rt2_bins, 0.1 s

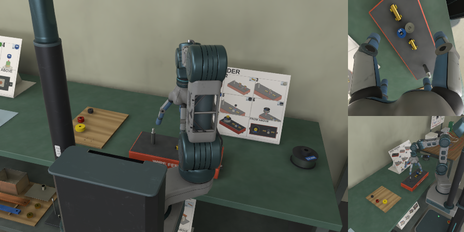R 437 -18 151, 0 0 -100, -25 97 0, 160, tips 0 -92 158, 96 0 157, 0 90 159, -95 0 157. Base. Camera -602 -228 816, 83 19 -52, 25 -97 5

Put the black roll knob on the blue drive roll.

0 128 128 128 128 128 128 0 128 128 128 128 128 128 128 128 128 128 128 128 128 128 128
